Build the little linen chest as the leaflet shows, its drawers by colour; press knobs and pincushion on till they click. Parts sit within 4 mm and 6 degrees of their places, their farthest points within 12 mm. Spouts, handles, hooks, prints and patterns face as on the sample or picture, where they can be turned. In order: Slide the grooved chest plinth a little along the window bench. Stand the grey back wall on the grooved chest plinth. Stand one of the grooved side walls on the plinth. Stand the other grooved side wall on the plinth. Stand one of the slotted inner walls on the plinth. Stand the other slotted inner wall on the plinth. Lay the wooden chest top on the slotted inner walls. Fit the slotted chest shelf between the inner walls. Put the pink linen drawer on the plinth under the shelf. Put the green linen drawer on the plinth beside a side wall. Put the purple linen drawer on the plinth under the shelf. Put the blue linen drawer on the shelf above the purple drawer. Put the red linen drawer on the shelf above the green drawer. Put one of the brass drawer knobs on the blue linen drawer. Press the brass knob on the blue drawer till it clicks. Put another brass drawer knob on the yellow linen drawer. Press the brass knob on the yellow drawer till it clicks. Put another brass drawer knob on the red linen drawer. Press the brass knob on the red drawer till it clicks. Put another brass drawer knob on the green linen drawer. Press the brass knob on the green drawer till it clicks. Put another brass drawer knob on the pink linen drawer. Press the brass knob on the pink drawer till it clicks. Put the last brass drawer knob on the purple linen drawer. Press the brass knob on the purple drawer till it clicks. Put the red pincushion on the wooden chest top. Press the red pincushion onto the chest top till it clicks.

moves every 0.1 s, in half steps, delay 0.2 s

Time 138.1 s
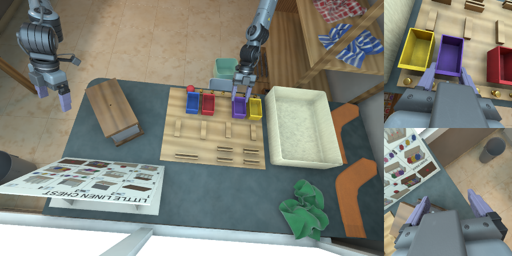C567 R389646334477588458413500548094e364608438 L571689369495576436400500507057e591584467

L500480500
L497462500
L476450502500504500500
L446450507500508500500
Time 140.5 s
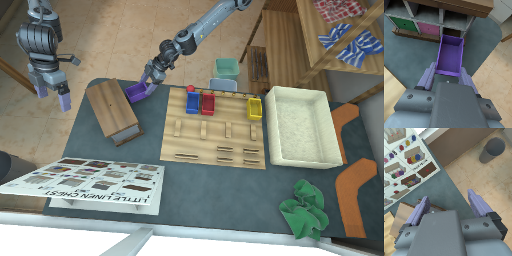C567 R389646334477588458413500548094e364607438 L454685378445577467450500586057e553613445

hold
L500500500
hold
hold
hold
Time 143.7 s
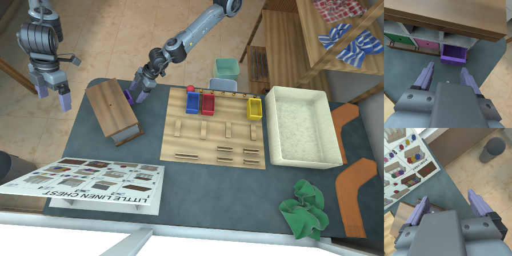C567 R389646334477588458413500548094e364607438 L445688368444577468449500586066e543615437

L470502477
L463500478
L465498481
L477500487
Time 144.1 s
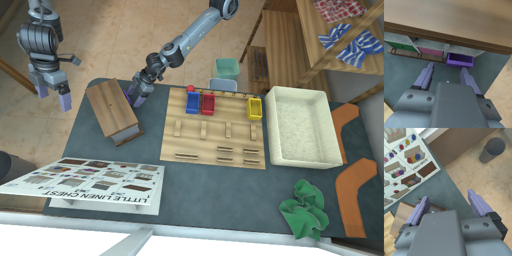C567 R389646334477588458413500548094e364607438 L439688362444576468450500586066e537615433

L487500493
L501500501
L522500512
L546498521500494500500
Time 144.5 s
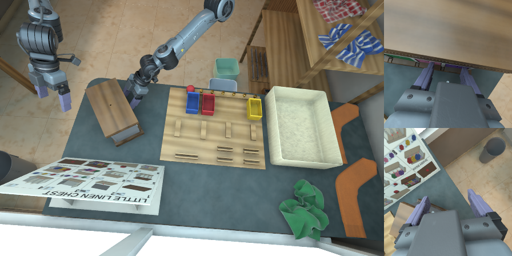C567 R389646334477588458413500548094e364607438 L437688361444577468450500586066e534615431

L567496525500486500500e559498542
L586494526500476500500
L604488521500462500500
L611482517500454500500
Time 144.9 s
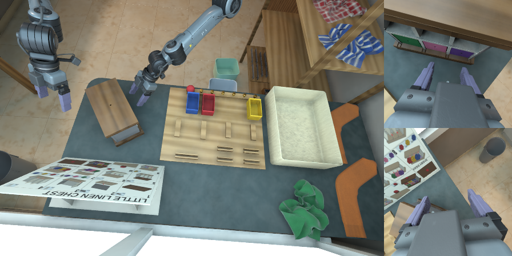C567 R389646334477588458413500548094e365607438 L451687366448577462441500581066e546615440

L614480514500452500500
L615480509500450500500
L615480509500450500500
L616482511499452499500e540474554
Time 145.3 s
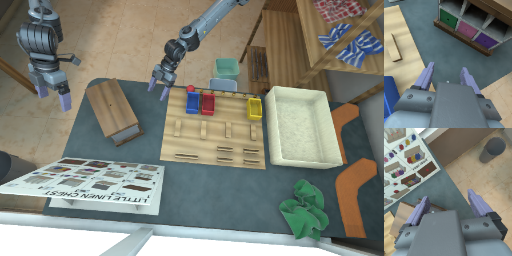C567 R389646334477588458412500548094e365608438 L479682370467577445414499550066e558611457

L618484512499452499500e535474547
L612486509500454500500e528476543
L601492510500460500500e521478536
L579504509499472499500e516484524
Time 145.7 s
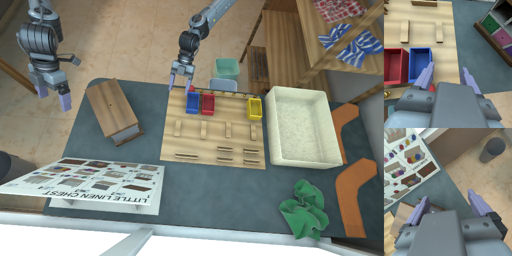C567 R389646334477588458412500548094e365608438 L502679372486577438402499521066e566605468

L548514507499486499500
L523516502500494500500
hold
hold
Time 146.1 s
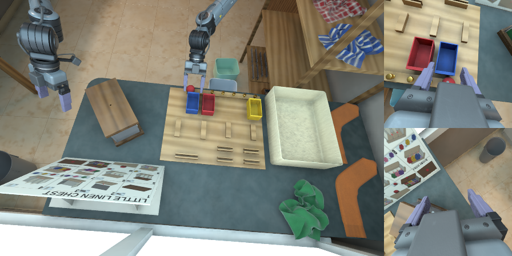C567 R389646334477588458413500548094e364608438 L514681374495577436400499507066e569603472

hold
hold
hold
L500518500499500499500
L501534499
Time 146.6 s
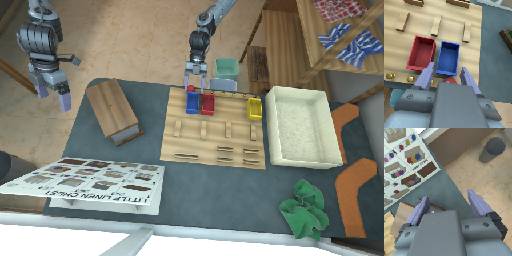C567 R389646334477588458413500548094e364608438 L514681374495577436400499507066e569603472

L499538499
L499534499
L500520500
hold
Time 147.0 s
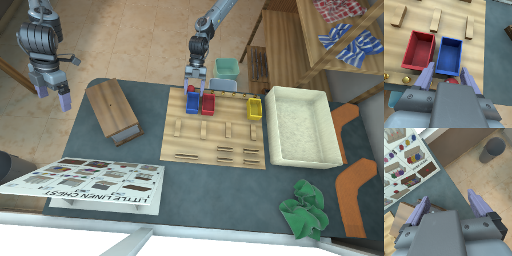C567 R389646334477588458413500548094e364607438 L514689374495576436400500507066e566605471

hold
hold
L500500500500500500489
hold
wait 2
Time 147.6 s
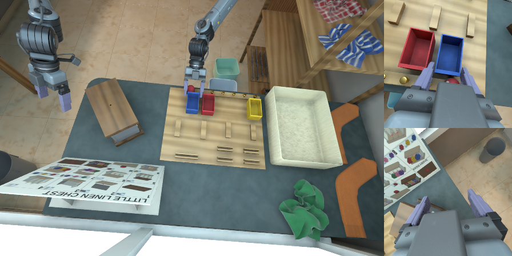C567 R389646334477588458413500548094e364608438 L514689374495576436400500507059e565605471

L500498500
L500482500
L498462496500502500500
L488452478500508500500
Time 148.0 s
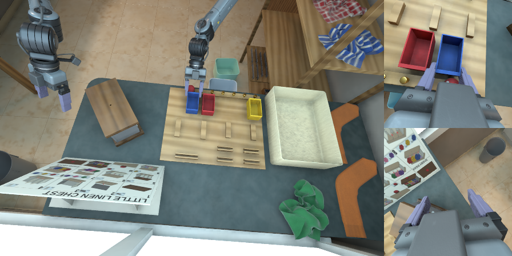C567 R389646334477588458413500548094e364608438 L514687374495576436400500507057e566605471

L472450457500518500500
L442456439500534500500
L415464436500546500500
L391472455500552500500e489516427
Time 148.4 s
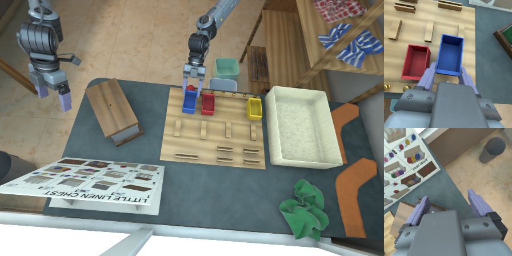C567 R389646334477588458413500548094e364607438 L504677364483576438404500526057e569605465

L378478484500554500500
L379484518500556500500
L381488547501556501500
L393492570501554501500
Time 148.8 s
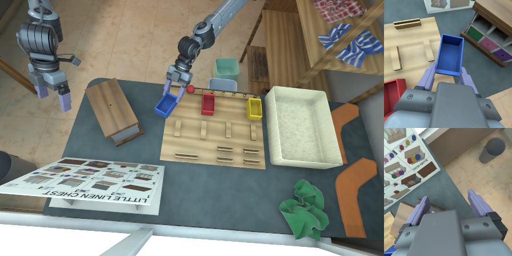C567 R389646334477588458413500548094e364607438 L482672361463576447419501559057e565608452

L405494578500552500500
L421498566501538501500
L435504543501522501500
L452506516500510500500
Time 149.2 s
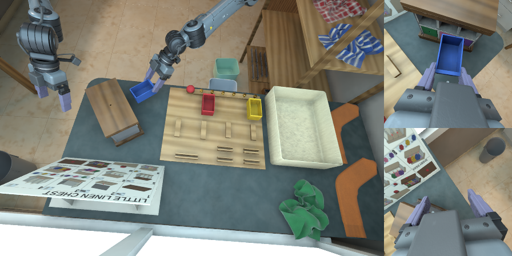C567 R389646334477588458413500548094e364607438 L459671377446577466447500585057e561610447

L469506495
L484504491
L494502495
hold
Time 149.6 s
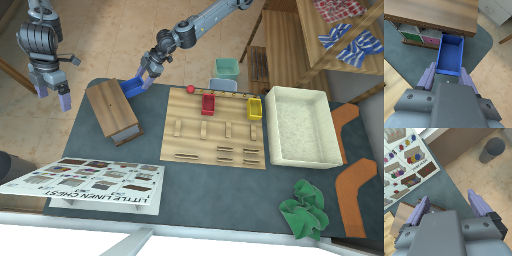C567 R389646334477588458413500548094e364607438 L453672377445577467449501586057e555612445

L500500500
hold
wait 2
L491500495500502500500
L480502489
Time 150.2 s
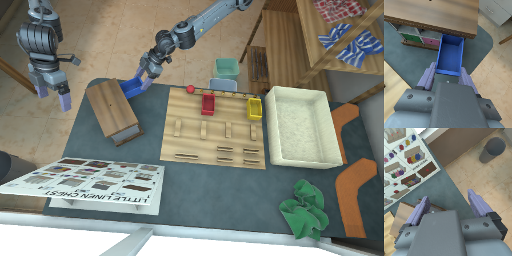C567 R389646334477588458413500548094e364607438 L453672377445577467449500586057e555612445

L470500483
L463500478
L455500472
L450500469
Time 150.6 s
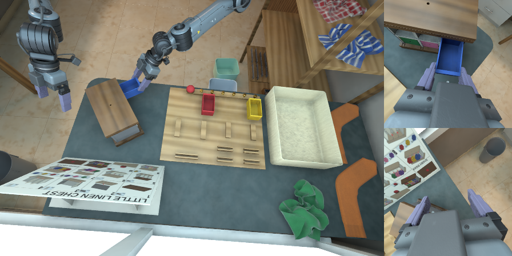C567 R389646334477588458413500548094e364607438 L447673373445577468450500587057e549614441

L457500476
L470500483
L486500492
hold
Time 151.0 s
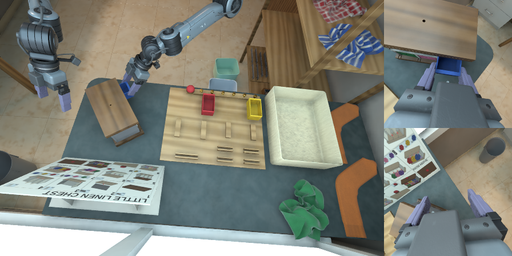C567 R389646334477588458413500548094e364607438 L438673368445577468450500586057e540615436

hold
L500500500501500501509
hold
hold
